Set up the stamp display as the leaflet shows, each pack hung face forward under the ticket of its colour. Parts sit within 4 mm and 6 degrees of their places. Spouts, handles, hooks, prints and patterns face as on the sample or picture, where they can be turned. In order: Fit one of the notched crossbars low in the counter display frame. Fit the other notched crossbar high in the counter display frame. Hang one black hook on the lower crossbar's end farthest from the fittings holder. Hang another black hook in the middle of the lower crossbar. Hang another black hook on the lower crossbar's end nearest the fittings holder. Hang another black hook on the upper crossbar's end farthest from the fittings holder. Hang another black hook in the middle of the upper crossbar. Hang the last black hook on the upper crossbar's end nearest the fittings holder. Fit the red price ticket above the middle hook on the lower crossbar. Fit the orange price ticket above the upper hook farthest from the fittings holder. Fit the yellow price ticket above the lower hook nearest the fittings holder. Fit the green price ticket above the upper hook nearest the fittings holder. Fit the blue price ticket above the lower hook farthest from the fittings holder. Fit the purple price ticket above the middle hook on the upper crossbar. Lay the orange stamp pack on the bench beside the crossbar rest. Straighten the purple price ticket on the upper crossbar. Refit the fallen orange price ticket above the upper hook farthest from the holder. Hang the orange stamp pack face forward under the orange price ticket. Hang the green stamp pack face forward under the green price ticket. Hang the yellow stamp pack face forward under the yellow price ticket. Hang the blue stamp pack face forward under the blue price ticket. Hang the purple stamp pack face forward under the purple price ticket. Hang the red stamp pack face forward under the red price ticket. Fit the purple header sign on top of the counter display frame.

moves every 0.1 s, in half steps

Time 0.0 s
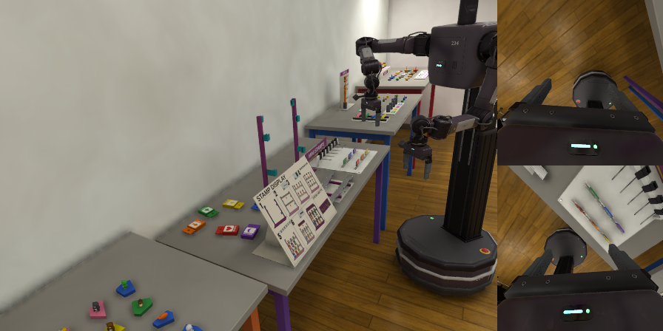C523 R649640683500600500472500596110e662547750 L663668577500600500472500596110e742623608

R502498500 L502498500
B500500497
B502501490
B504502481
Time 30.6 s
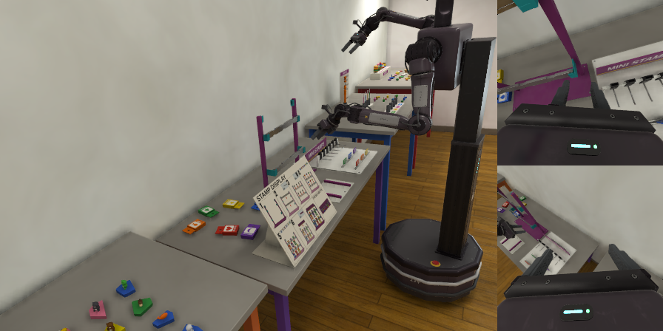C523 R648556799426566493488496599110e768532779 L575654681441573535571525566041e678623606

L551570552513476477500
L549572552513476477500
L544570549512478479500
L535566547510482481500
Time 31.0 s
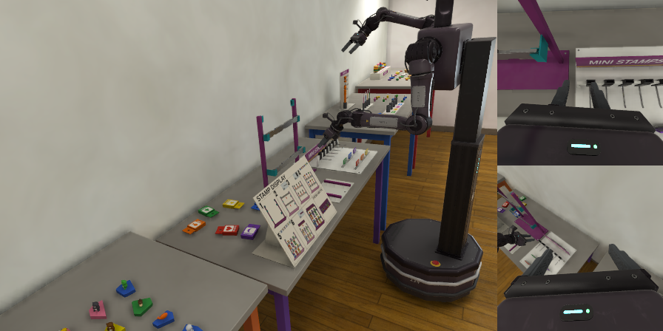C523 R648556799425566493488496599110e768532779 L585670693449579533561507579041e680624613

L521560536509486486500
L506550527506490490500
L494542520
L485534514
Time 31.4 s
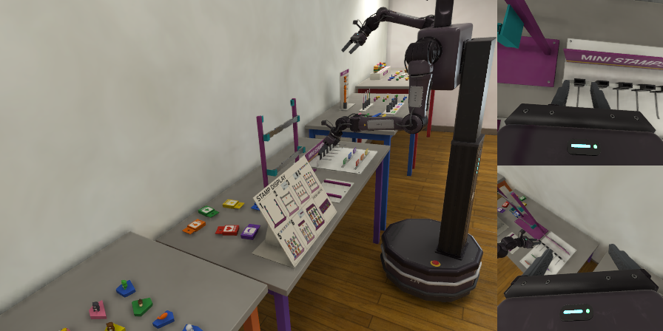C523 R648556799425566493488496599110e768532779 L586680699451581532556501583041e679624620

L489520505
hold
hold
L502498498
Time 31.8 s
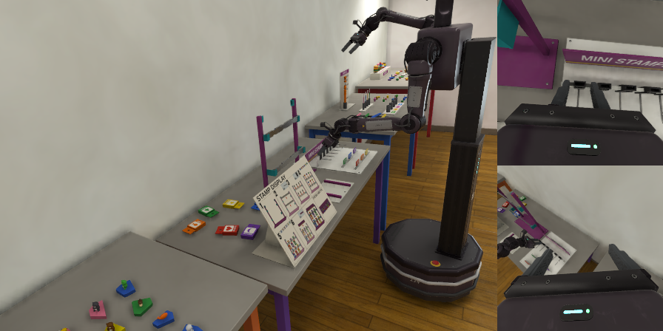C523 R648556799425566493488496599110e768532779 L584682700451581533556501583041e677624621

hold
hold
L498500498
L497500497
L499500496
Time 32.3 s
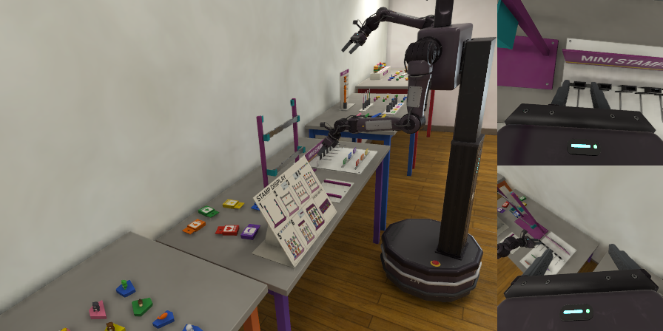C523 R648556799425566493488496599110e768532779 L584682700452581533556501583041e677624622

hold
hold
L502498498502500500460
hold
hold
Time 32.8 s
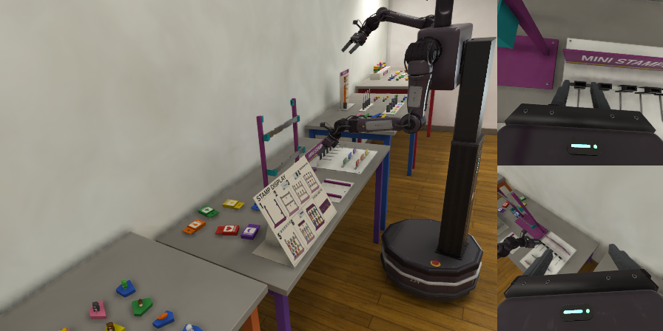C523 R648556799425566493488496599110e768532779 L584682700452581533556500583041e678624622

L500500498
hold
hold
hold
hold
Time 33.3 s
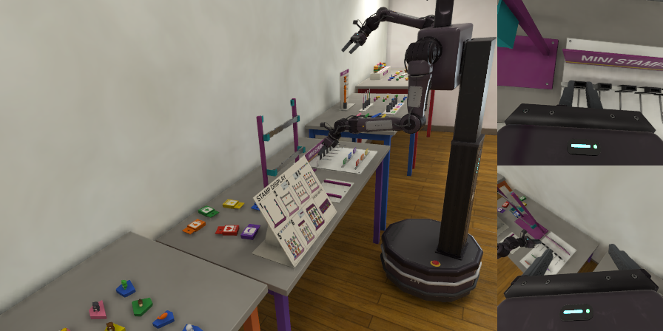C523 R648556799425566493488496599110e768532779 L584682700452581533556500583022e678624622

L500470498
L499442496
L491434486500500502500
L479442470501502506500
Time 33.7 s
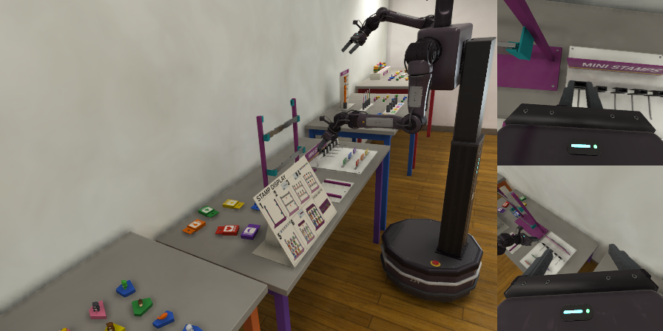C523 R648557799426566493488496599110e768532779 L583673699451581533556500583022e678624620

L462448449502504510500
L448454432503506512500
L439458422503506514500
L438460416503506514500
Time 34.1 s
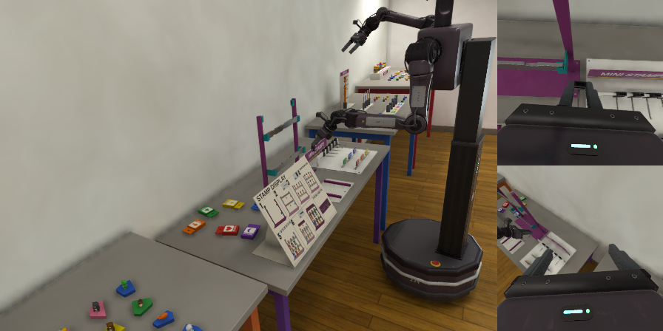C523 R648556799425566493488496599110e768532779 L571662683445575537560504580022e679624618

L436462416503506512500
L434462417503504512500
L434466417500502510500
L432470417500502508500
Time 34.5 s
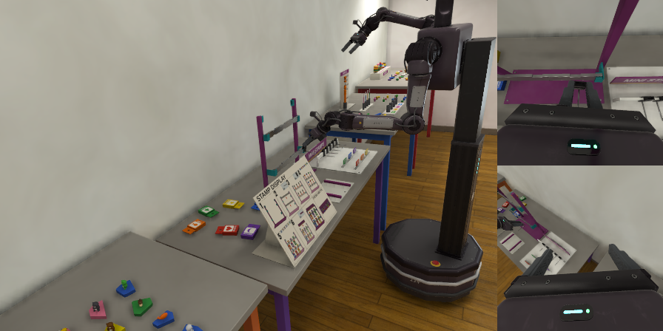C523 R648556799425566493488496599110e768532779 L558655667441570539562508578022e674624618

L430474418499502504500
L430478418498500500500e428488498
L428484418495496495500e421480495
L426490418493492489500e414472491
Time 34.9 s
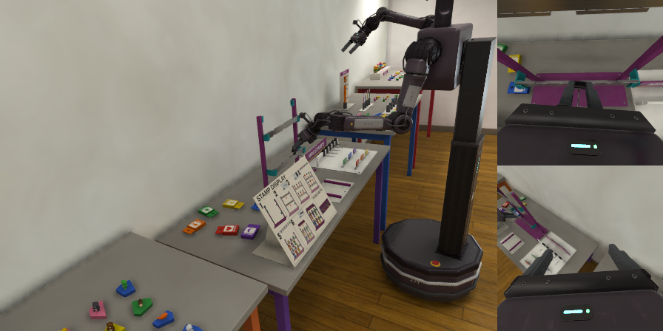C523 R648556799426566493488496599110e768532779 L540650647441572537561510579022e660621617

L426496416493490487500
L434502419494490483500
L451510427498492480500
L467516444502496481500
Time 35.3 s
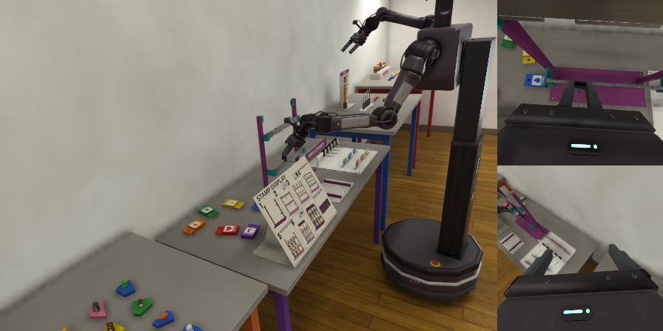C523 R648556799426566493488496599110e768532779 L526652631449580532557504582022e641613613

L473520473503498487500
L475516499
L485508507500500498500
hold
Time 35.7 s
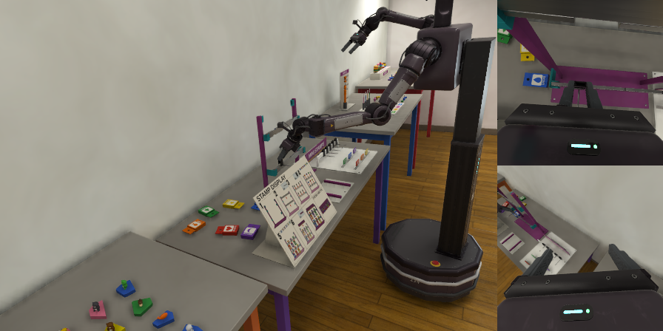C523 R648556799426566493488496599110e768532779 L522655630453582532557500582022e633607612

hold
hold
L504498499
hold
L504498501
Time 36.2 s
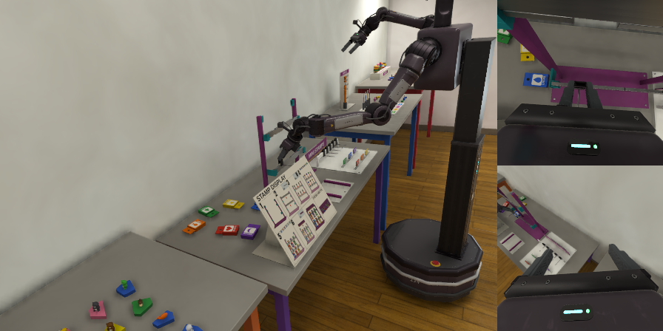C523 R648556799426566493488496599110e768532779 L522655630453582532557500582022e633607612

hold
L504496501
hold
hold
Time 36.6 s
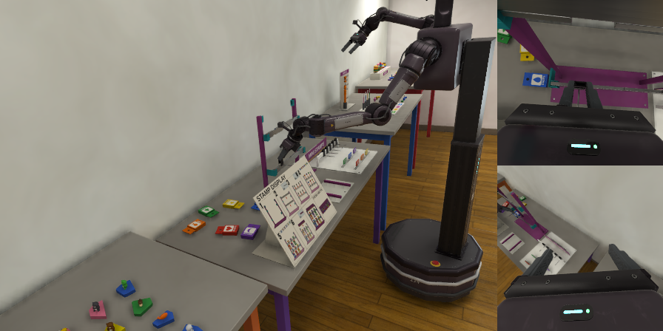C523 R648556799426566493488496599110e768532779 L522655630453582532557500582022e634607612

hold
L502498500
L500500500500498502500
L500504502
L502506502
L502506500
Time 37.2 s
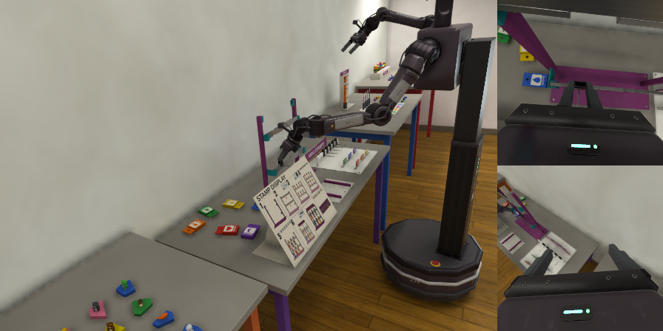C523 R648556799426566493488496599110e768532779 L522656630452582532556500583022e634607612

L504508499
L504508499
L504508499
L502506500
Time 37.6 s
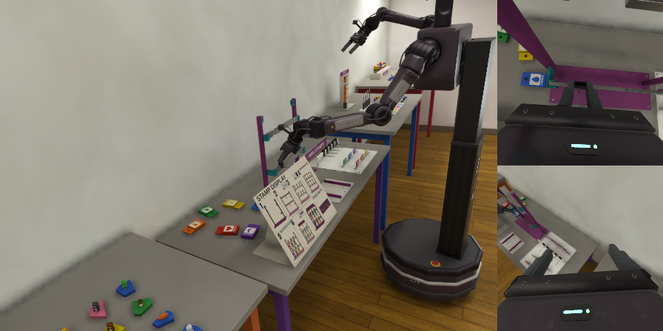C523 R648556799426566493488496599110e768532779 L522658630452582532556500583022e634607612

L502506500
L502506500
L504508499
L504508499
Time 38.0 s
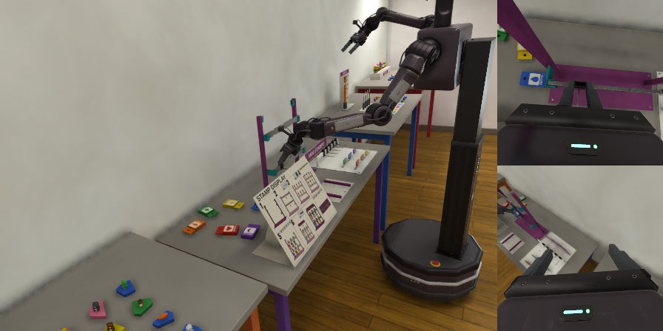C523 R648556799426566493488496599110e768532779 L522660630452582532556500583022e634607612

L504508499
L502504500
L502500500
hold
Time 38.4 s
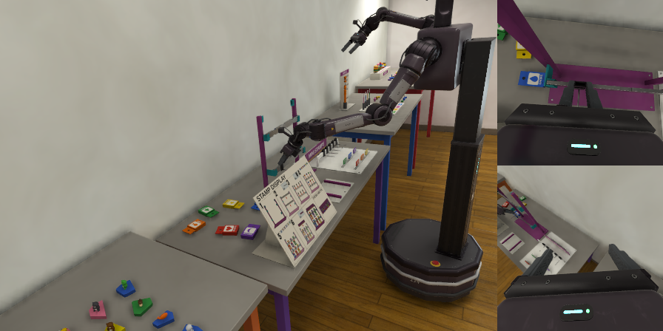C523 R648556799426566493488496599110e768532779 L522662630452582532556500583022e634607612

hold
L504500499500500500519
hold
hold
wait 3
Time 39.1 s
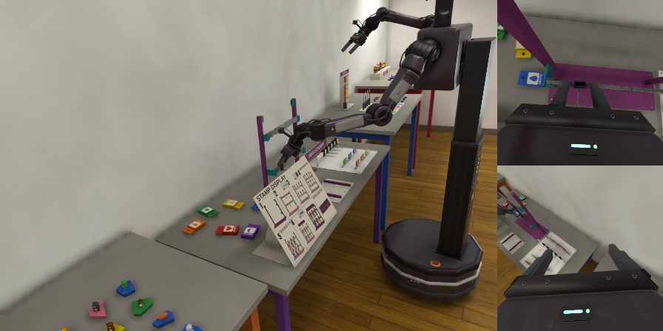C523 R648556799426566493488496599110e768532779 L522662630452582532556500583041e634608612

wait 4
L500496500
hold
hold
hold
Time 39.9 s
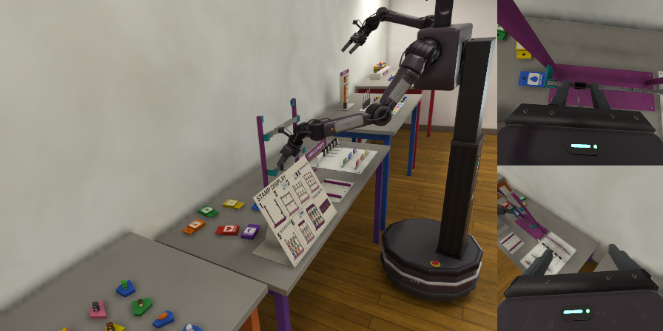C523 R648556799426566493488496599110e768532779 L521662630452582532556500583041e634607612

L519474492
L539452489498502500500
L557454507493502504500
L571468531485502507500
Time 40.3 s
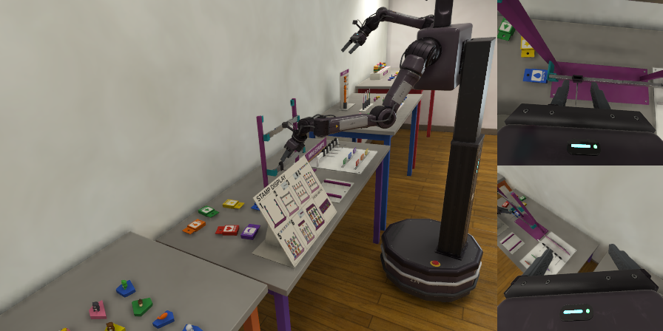C523 R648556799426566493488496599110e768532779 L528655629451582530556503582041e640612612

L579484552481504508500
L581494566479506509500
L578504574483508508500
L577512577489510507500
